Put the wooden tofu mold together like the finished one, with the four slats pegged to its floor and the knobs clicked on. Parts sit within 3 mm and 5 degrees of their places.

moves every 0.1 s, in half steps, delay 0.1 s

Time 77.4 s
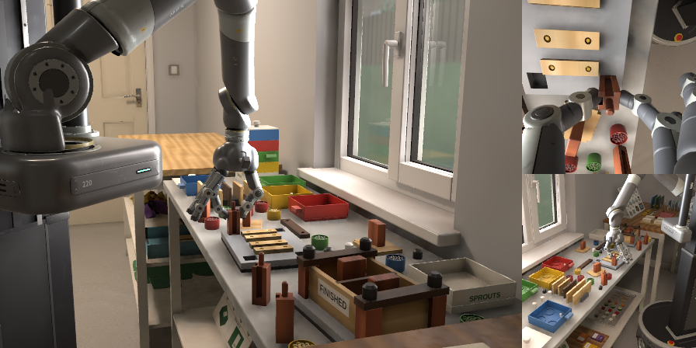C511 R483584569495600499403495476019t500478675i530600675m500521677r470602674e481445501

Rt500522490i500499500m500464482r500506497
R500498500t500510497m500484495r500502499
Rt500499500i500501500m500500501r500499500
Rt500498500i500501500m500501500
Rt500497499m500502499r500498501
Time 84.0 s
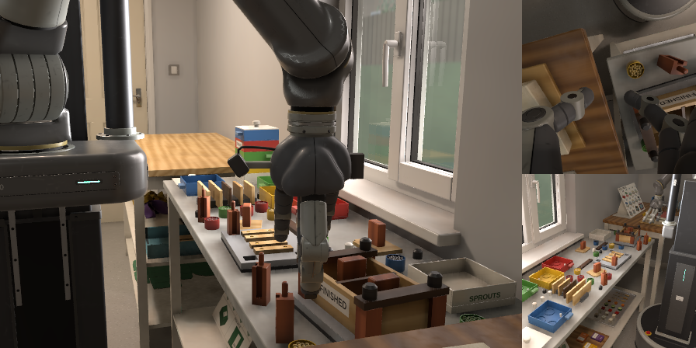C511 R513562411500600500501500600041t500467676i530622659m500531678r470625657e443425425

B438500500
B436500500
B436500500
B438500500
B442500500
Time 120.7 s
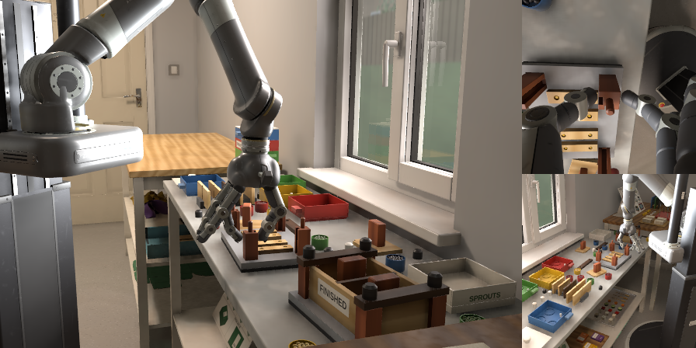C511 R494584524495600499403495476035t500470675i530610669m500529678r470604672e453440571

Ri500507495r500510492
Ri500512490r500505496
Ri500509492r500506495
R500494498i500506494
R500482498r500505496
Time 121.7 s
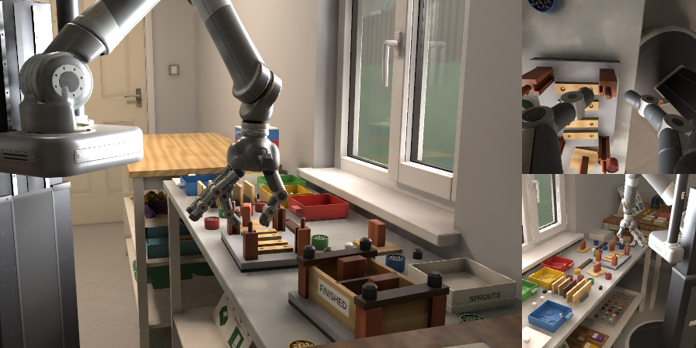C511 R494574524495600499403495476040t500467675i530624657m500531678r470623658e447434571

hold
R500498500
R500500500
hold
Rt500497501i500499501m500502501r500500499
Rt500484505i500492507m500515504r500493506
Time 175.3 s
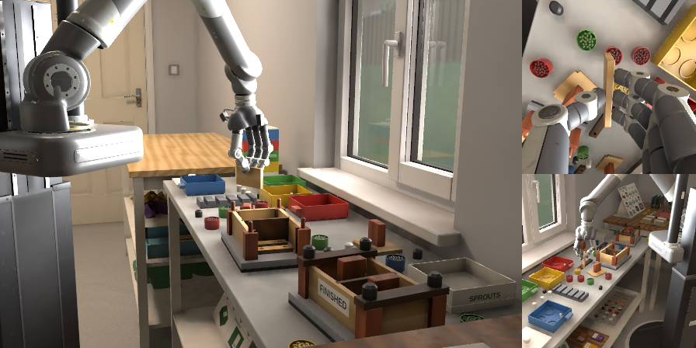C511 R493564624506600506569492572005t500485676i530513678m500513678r470513678e445429561

R519484394500468500500
R521486394500468500500
R521486394498468500500
R519484394498468500500
R517484394500468502500
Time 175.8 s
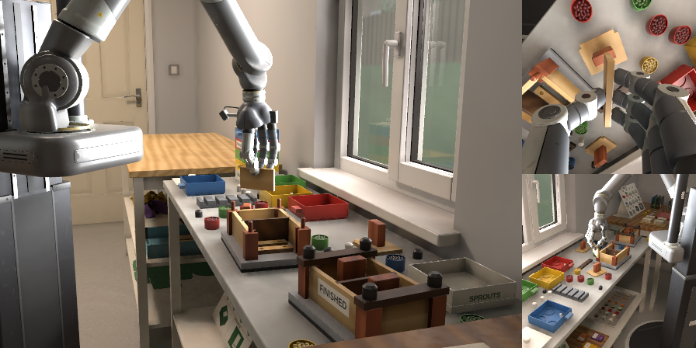C511 R499560595505600508544491589005t500485676i530513678m500513678r470513678e444422541

R519484392500468502500
R519486390500468500500
R517486392500468500500
R517484392500468500500
R517484392500468500500
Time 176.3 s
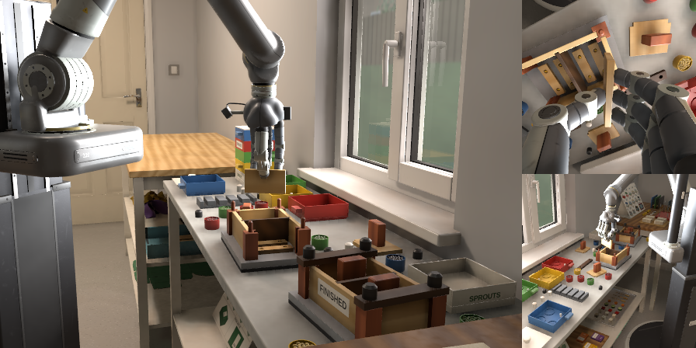C511 R503556565502600510515490598005t500485676i530513678m500513678r470513678e439419524

R517484392500468500500
R517488392500468500500
R515500394500468500500
R512518404500470500500
R508542438500482500500
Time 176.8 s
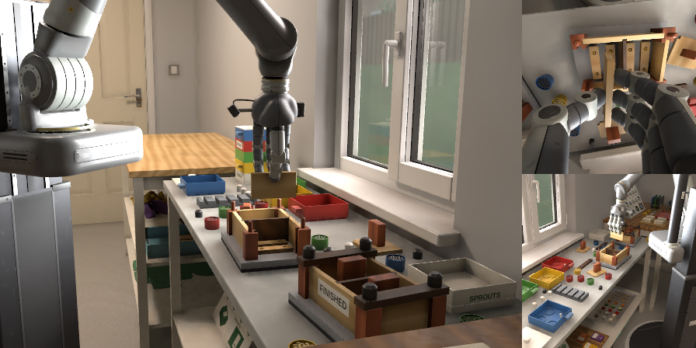C511 R508553535499599511485489598005t500485676i530513678m500513678r470513678e436420509

R504562474
R502558494498498500500
R500540500
R498518502
hold
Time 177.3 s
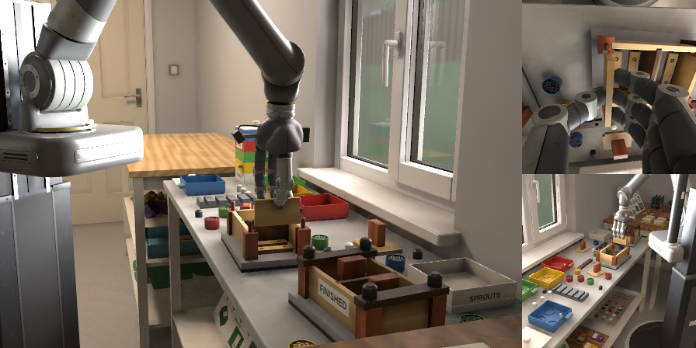C511 R509566527498599511476489597005t500485676i530513678m500513678r470513678e444426502

R500500500
hold
hold
R500500500
R498502500498502500500
R498506498
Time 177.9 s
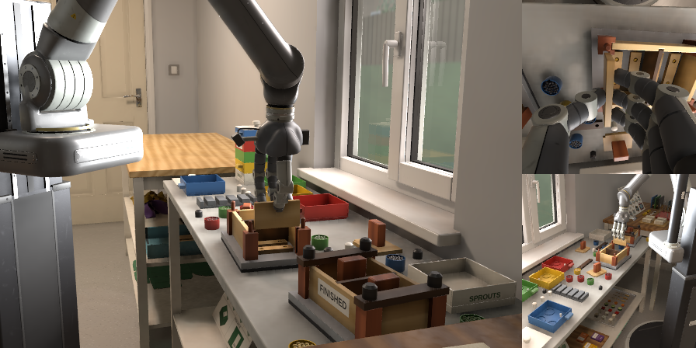C511 R509567527498599510476489597005t500485676i530513678m500513678r470513678e444426503

R500506500
R500508500
R500508500t500513494i500491496
hold
hold
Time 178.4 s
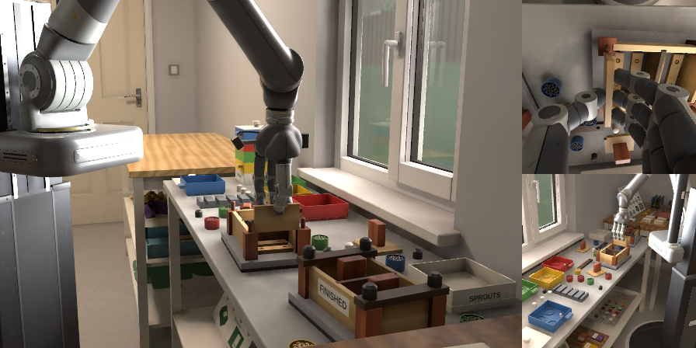C511 R509568527498600510477490597005t500485676i530513678m500513678r470513678e445427503

hold
R500514500
R500528500
R500536500
R500536500
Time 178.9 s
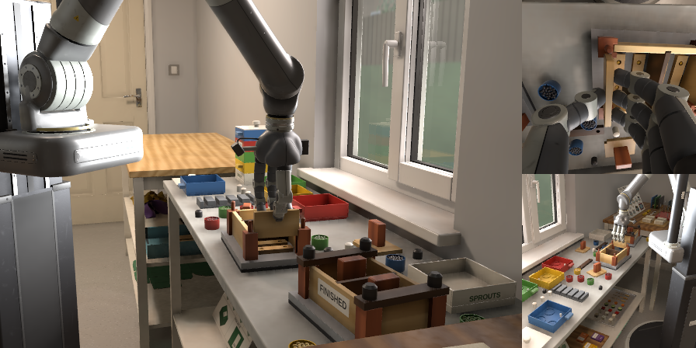C511 R509573527498600510477490597005t500485676i530512678m500513678r470513678e447429502

R498536500
R500536498
R500530500
R500520500
R500510500
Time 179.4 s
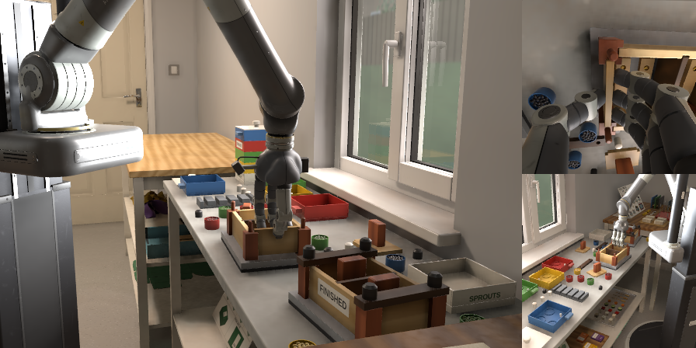C511 R509582527498600510477490597005t500485676i530512678m500513678r470513678e453434501

hold
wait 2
Rt500507498i500496499m500496499r500497499
Rt500500501i500499500m500499500r500499500
Rt500498500i500501500m500502500r500501500
Rt500498500i500503500m500503500r500503500
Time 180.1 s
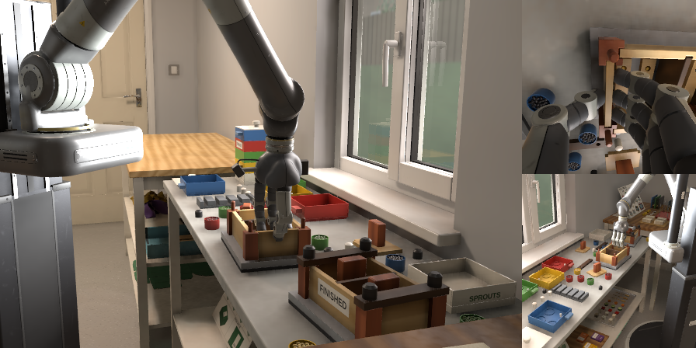C511 R509583527498600510477490597006t500484676i530513678m500513678r470514678e454435501

Rt500497499i500503500m500503500r500503500
hold
Ri500503500m500502500
Rr500501500
hold
hold
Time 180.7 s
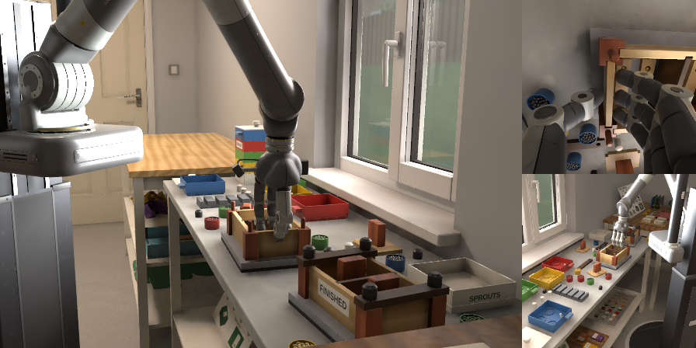C511 R509583527498600510477490597014t500480676i530518678m500517678r470517678e454435501

R498494500
R498482500
R500474500
R500472500
R500480500
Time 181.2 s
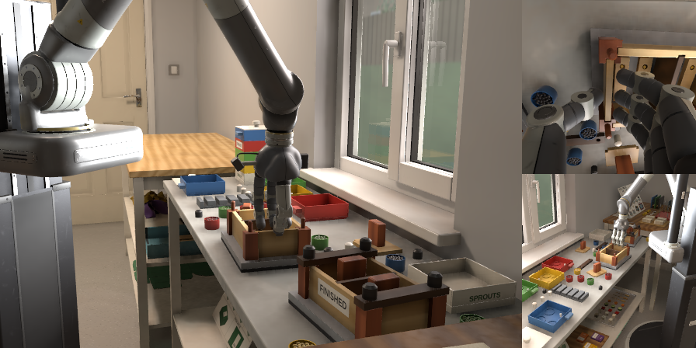C511 R509579527498600509477490597014t500480676i530518678m500518678r470518678e452433502

hold
R500498500
hold
hold
R500496500
R500494500
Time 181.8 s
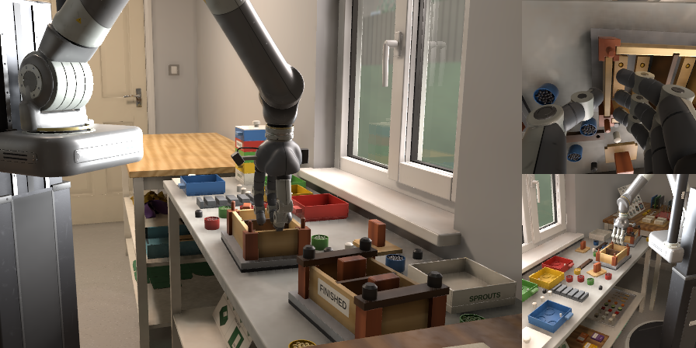C511 R509577527498600510477490597014t500480676i530518678m500518678r470518678e450431502

hold
hold
hold
Rt500496502i500506502m500504501r500506502
R500498500t500479507i500530506m500521506r500524505
Rt500457507i500558503m500547506r500571499
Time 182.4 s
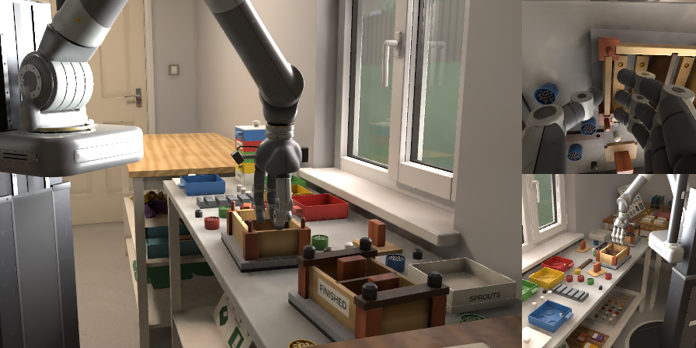C511 R509576527498600510477490597018t500478677i530522680m500520679r470521679e450431502

Rt500440501i500581487m500561500r500582489
Rt500446494i500567481m500551494r500568481
Ri500543480r500535483
Rt500482494i500523485r500516490
Ri500513489r500514489
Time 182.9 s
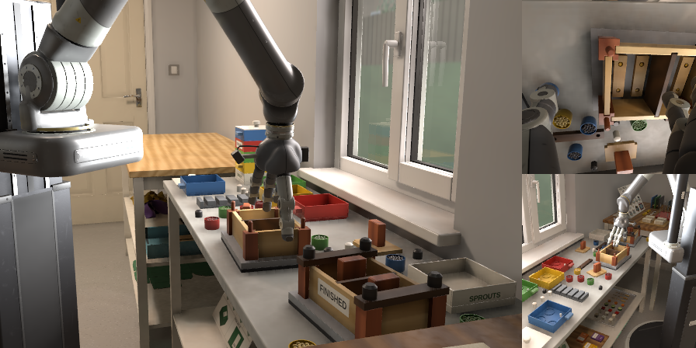C511 R509576527498600510477490597152t500413678i530613666m500588679r470612667e450431502

Ri500508493
R498500508t500506499m500492499r500507494
R494496524500502500500t500511500m500489500
R490492548498506500500t500511499i500501499m500490499
R484490570498508500500t500509499m500489499
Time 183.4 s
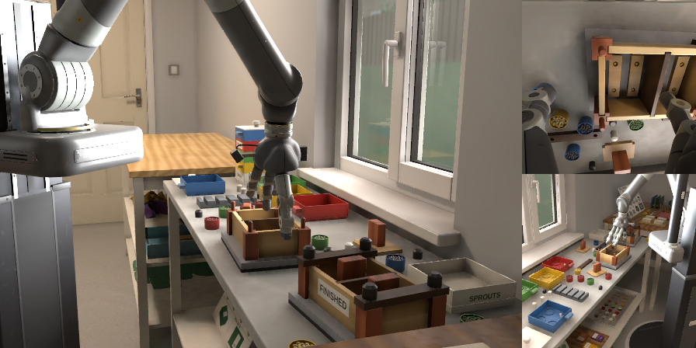C511 R508575530498600509479490597140t500417677i530624657m500580679r470624657e450430503

R480488586498508500500t500508500m500489500
R480486594498508500500t500507500m500488500
R477486600498510500500t500507500m500488500
R475486600498510500500t500507500m500488500
R475486600498510500500t500507500m500488500
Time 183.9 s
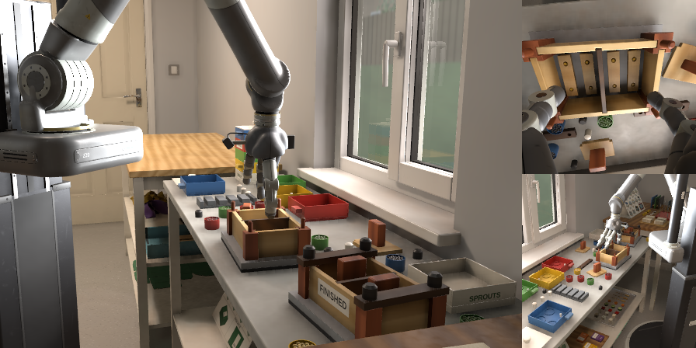C511 R502572555499600507487493599111t500428676i530624657m500563678r470624657e449426518

R477486600498508500500t500508499m500488500
R477486598498508500500t500509499m500488500
R475484598498510500500t500509500m500488500
R476486596498510500500t500509500m500489500
R478492596498512500500t500510500m500495500
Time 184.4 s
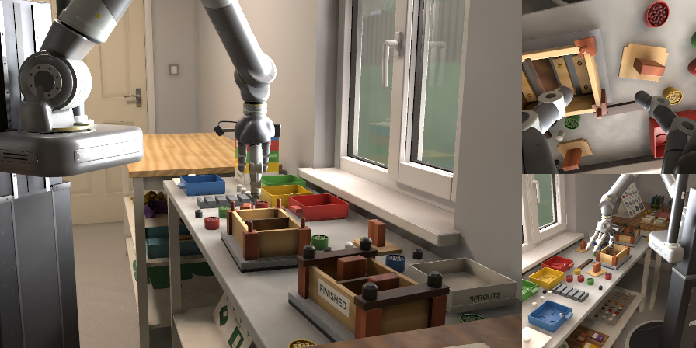C511 R496568582500600504497496600082t500439676i530624657m500544678r470624657e448424534

R480512586498510500500t500510500m500496500
R484542568t500510500
R490556542500502500500t500512500
R496552518t500503500i500500501m500494499
R498534502t500514498i500497503m500476494r500495504
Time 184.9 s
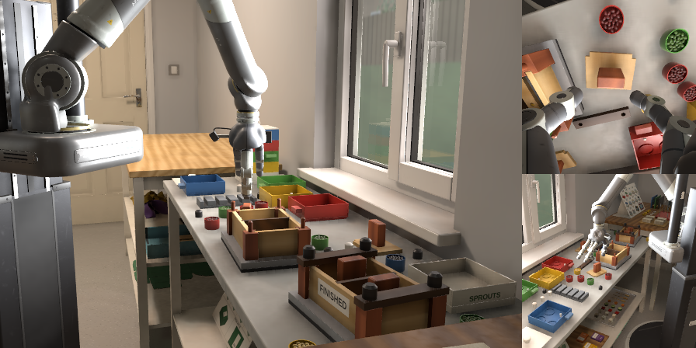C511 R492576601500600502503498600062t500453676i530624657m500539678r470624657e452430549

Rt500505500i500500501m500501500r500501500
hold
hold
R500500500
hold
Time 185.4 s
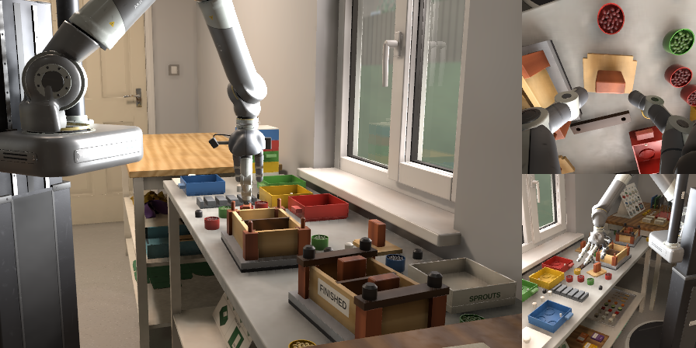C511 R491579600500600503503497600056t500459676i530624657m500538678r470625657e454432550

hold
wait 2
R498520502
R498538506
R500542504500502500500
R500530502
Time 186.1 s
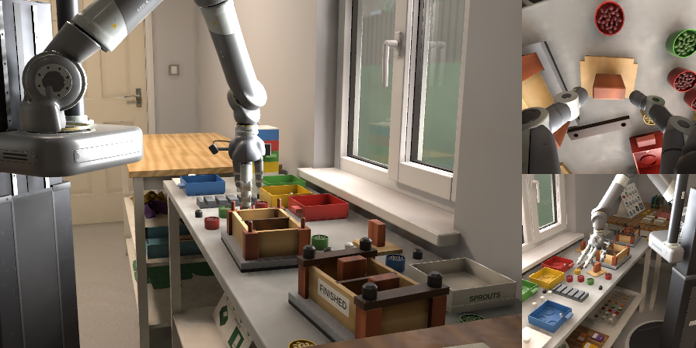C511 R491585601500600503503497600057t500459676i530624657m500539678r470625657e456434552

R500516498
hold
R500500500
hold
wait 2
Rt500505500m500495500
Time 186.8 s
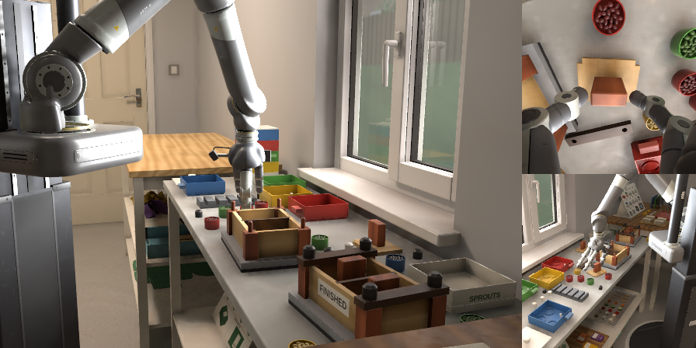C511 R491588601500600503504497600057t500459676i530624657m500539678r470625657e458437554

hold
Rt500505500
Rt500505500m500495500
Rt500505500m500495500
Rt500501500m500500501
Rt500510497i500497502m500485496r500497503
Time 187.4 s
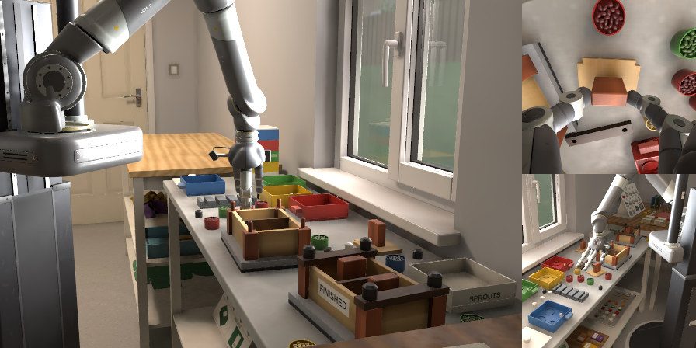C511 R491588601500600503504497600045t500465676i530624657m500533678r470625657e458437554

Rt500520493i500493506m500469488r500493506
Rt500529490i500492506m500457481
Rt500528490i500492506m500459482r500492506
Rt500529490i500492506m500458482r500492506
Rt500528490i500492505r500492506
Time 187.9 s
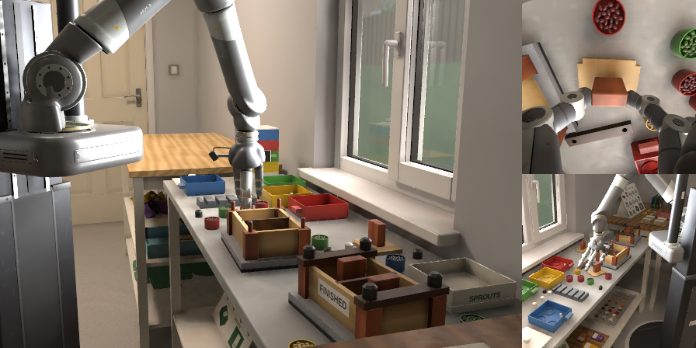C511 R491588601500600503504497600041t500467675i530615665m500531677r470616664e458437554

Ri500492505r500492505
Ri500492505r500492505
Ri500492505r500492505
R500488500i500492505r500492505
R500468500i500492504r500493504
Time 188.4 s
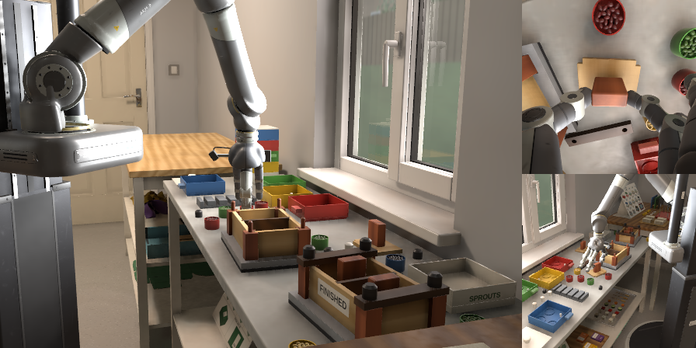C511 R491588601500600503504497600041t500467675i530603673m500531677r470604672e458437554

R500442490
R504416476
R508412464500518500500i500498501
R512430454500550500500
R514446438500576502500
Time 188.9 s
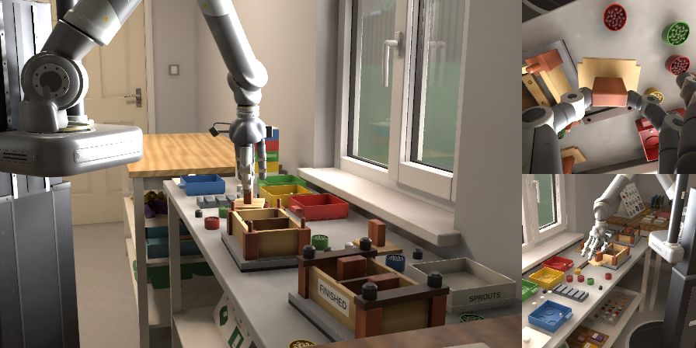C511 R493569595501600503514497599041t500467675i530596676m500531677r470599675e449427546

R520452420500586502500
R522452410500588502500
R520452406500590502500
R520460412500586502500
R516476422500582502500
